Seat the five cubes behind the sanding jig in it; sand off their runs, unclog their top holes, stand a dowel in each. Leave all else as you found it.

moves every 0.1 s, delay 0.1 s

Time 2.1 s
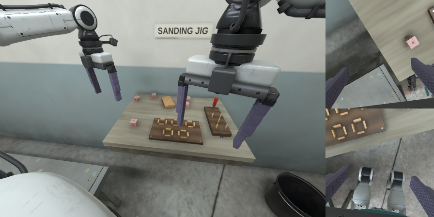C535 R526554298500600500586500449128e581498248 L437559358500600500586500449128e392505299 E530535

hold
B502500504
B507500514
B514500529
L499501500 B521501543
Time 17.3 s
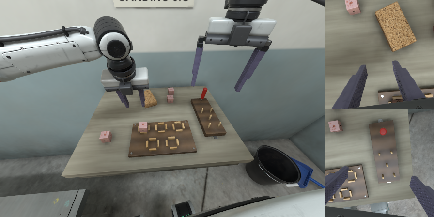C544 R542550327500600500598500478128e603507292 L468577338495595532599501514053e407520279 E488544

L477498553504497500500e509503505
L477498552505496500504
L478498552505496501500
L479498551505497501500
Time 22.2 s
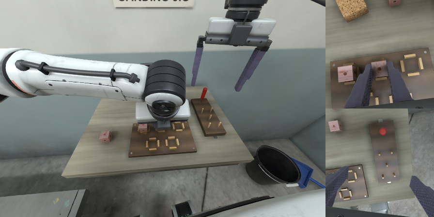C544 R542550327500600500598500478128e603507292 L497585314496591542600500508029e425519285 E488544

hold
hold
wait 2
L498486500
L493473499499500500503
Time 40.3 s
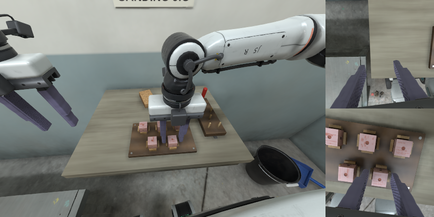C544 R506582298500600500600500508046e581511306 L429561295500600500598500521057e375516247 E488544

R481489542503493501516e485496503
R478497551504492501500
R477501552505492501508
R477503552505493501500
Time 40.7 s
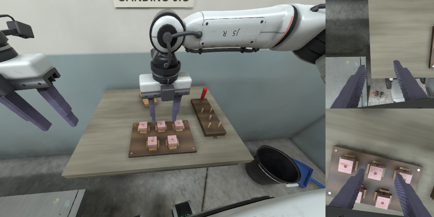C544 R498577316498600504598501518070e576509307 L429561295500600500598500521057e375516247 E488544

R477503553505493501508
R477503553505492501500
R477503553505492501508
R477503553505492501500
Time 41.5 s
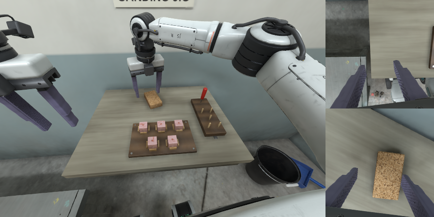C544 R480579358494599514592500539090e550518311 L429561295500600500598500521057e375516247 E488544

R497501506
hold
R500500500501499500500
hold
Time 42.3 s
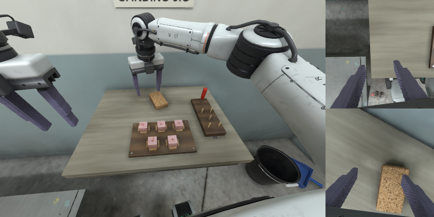C544 R483580360496599511592500540090e547519311 L429561295500600500598500521057e375516247 E488544

R527515492491500496488
R516520495494500497500
R506521499e503507501
R501515500
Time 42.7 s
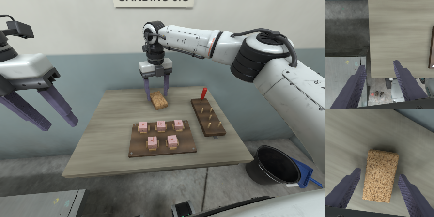C544 R492586358500600500592500540078e551522312 L429561295500600500598500521057e375516247 E488544

R500507500500500500460
R499503500500500500460
R500502500500500500469
hold
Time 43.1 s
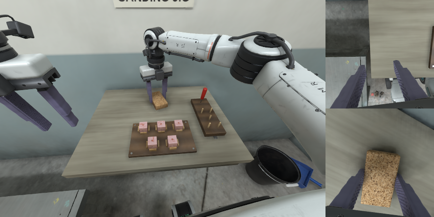C544 R492589358500600500592500540061e552523312 L429561295500600500598500521057e375516247 E488544

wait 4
R501489496500501500500
R503477490500503500500
R508474476500508500500
R514480463500513500500
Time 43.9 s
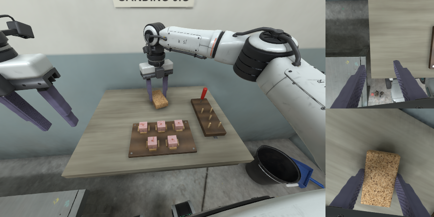C544 R492585356500600500592500538061e554521312 L429561295500600500598500521057e375516247 E488544

R517485456500515500500
R518488453499516500500
R517490452498516500500e532487491
R517490452498516500500e528486490
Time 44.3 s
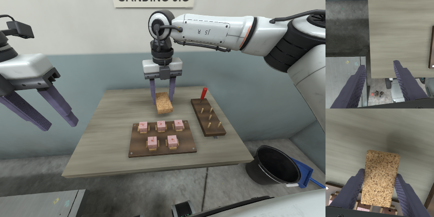C544 R499577338500600501598500518061e569515310 L429561295500600500598500521057e375516247 E488544

R517489452499516500500e526487489
R517490453499516500500e524489489
R515495458499514500500e519492490
R512501466499511500500
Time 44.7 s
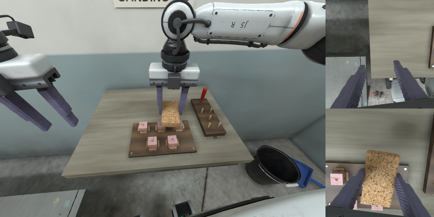C544 R506574320499600501600501497061e581509305 L429561295500600500598500521057e375516247 E488544

R508509479498508500500
R504514489
R501517496499501499500
R500515499
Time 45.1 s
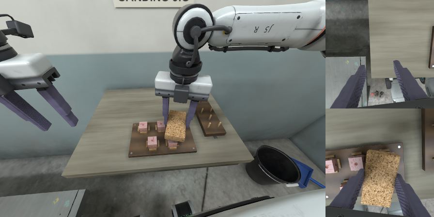C544 R510576307499600499598501482061e586509303 L429561295500600500598500521057e375516247 E488544

R500509500500500500500
hold
hold
R501508505
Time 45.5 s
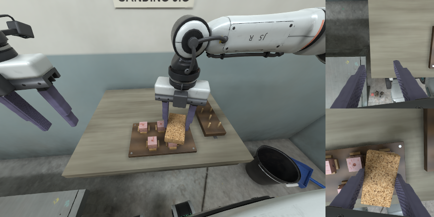C544 R510579307500600500598500482061e586510304 L429561295500600500598500521057e375516247 E488544

R503508515
R503509513
R501509496
R498510482
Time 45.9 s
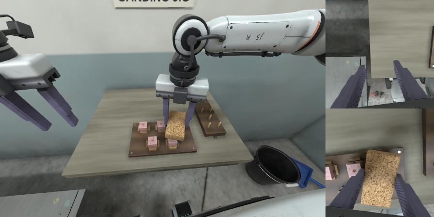C544 R511579311500600500598500481061e586511304 L429561295500600500598500521057e375516247 E488544

R496510474
hold
R502510503
R505510518
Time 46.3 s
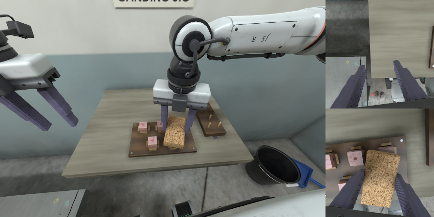C544 R510579304500600500598500481061e585510304 L429561295500600500598500521057e375516247 E488544

R506510526
hold
R501509497
R498509481
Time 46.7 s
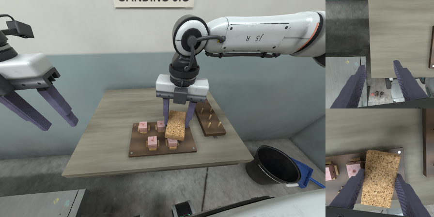C544 R511579311500600500598500481061e586512305 L429561295500600500598500521057e375516247 E488544

R496510473
hold
R502510504
R505510519
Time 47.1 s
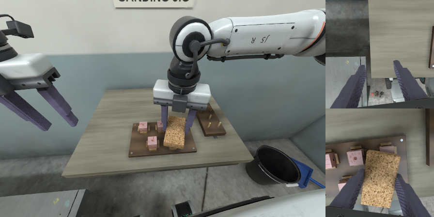C544 R510579304500600500598500481061e585511305 L429561295500600500598500521057e375516247 E488544

R506510526
hold
R501510496
R498510481
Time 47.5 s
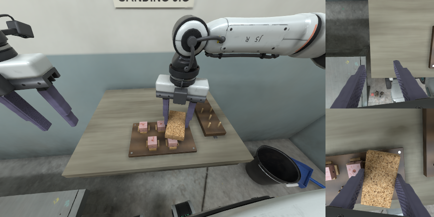C544 R511579311500600500598500481061e586513305 L429561295500600500598500521057e375516247 E488544

R496510473
hold
R502510504
R505510519
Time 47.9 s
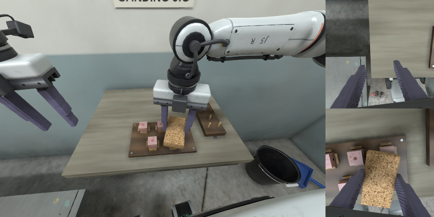C544 R510579304500600500598500481061e585512305 L429561295500600500598500521057e375516247 E488544

R506510526
hold
R501510496
R498510481
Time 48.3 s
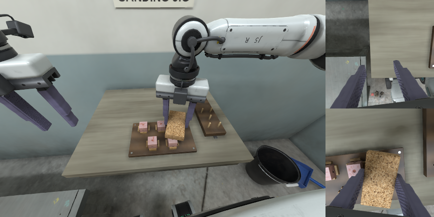C544 R511579311500600500598500481061e586513305 L429561295500600500598500521057e375516247 E488544

R496510473
hold
R502510504
R505510518
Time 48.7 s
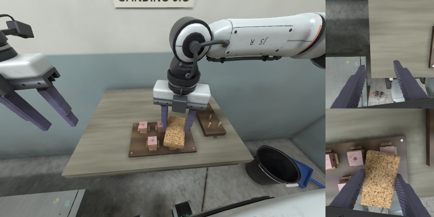C544 R510579304500600500598500482061e585512305 L429561295500600500598500521057e375516247 E488544

R506510526
hold
R501511496
R499511487
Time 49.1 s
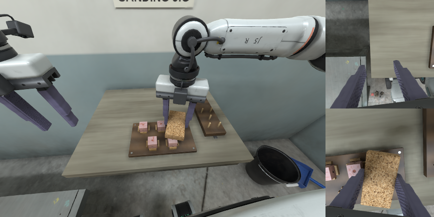C544 R511579311500600500598500481061e586514305 L429561295500600500598500521057e375516247 E488544

R499511488
hold
hold
R501497499
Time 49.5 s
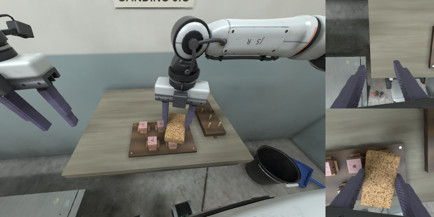C544 R510579308500600500598500481061e586513305 L429561295500600500598500521057e375516247 E488544

R499493497499499500500
R487493499500493500500
R475497500500486500500
R470500502500483500500
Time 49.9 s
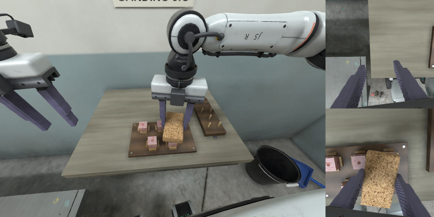C544 R507577307500600500599500489061e583513306 L429560295500600500598500521057e375516247 E488544

R472503502500484501500
R483508501501490501500
R494513501
R500509501
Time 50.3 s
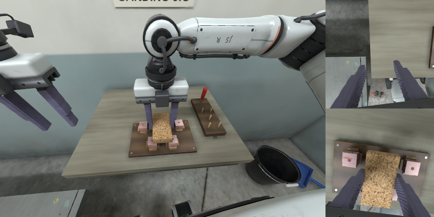C544 R497579307500600500600500508061e573514309 L429561295500600500598500521057e375516247 E488544

hold
R500507500
hold
R500508502
R500508509
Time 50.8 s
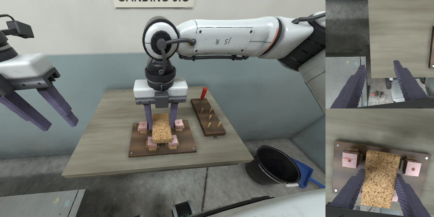C544 R497579308500600500600500508061e572514309 L429561295500600500598500521057e375516247 E488544

R500509514
R501509504
R502510490
R502510480499500500500
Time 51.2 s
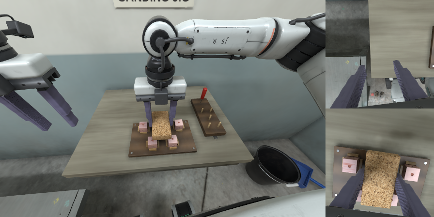C544 R497579311500600501600500507061e572515310 L429561295500600500598500521057e375516247 E488544

R503510479
R502510493
R501510509
R500510520
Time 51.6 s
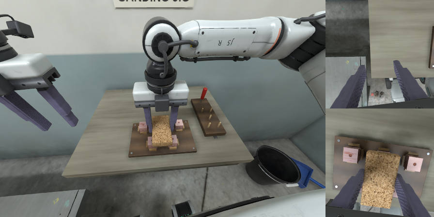C544 R497579305500600501600500508061e572514309 L429561295500600500598500521057e375516247 E488544

R500511520
R501511505
R502511489
R503511479
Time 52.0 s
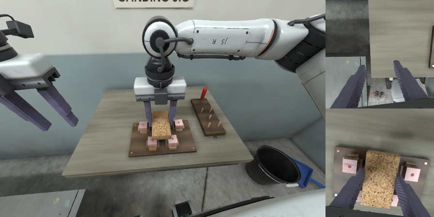C544 R497579311500600501600500507061e572515310 L429561295500600500598500521057e375516247 E488544

R503511479
R502511494
R501511509
R500511519
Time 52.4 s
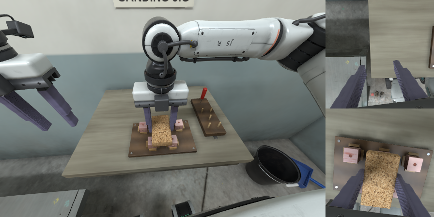C544 R497579305500600501600500508061e572515310 L429561295500600500598500521057e375516247 E488544

R500511520
R502511505
R503511489
R504511479
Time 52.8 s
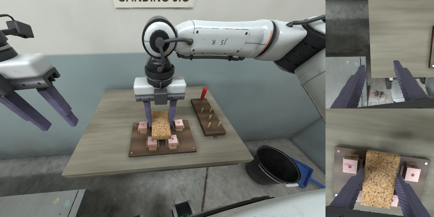C544 R497579311500600501600500507061e572516310 L429561295500600500598500521057e375516247 E488544

R503510479
R502510494
R501510510
R500511520
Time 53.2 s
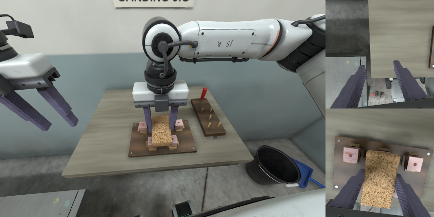C544 R497579305500600501600500508061e572515310 L429561295500600500598500521057e375516247 E488544

R500511519
R502511505
R503511490
R504511480
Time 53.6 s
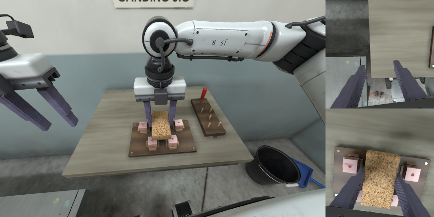C544 R497579311500600501600500507061e572516310 L429561295500600500598500521057e375516247 E488544

R503511478
R502511493
R501511509
R500510520
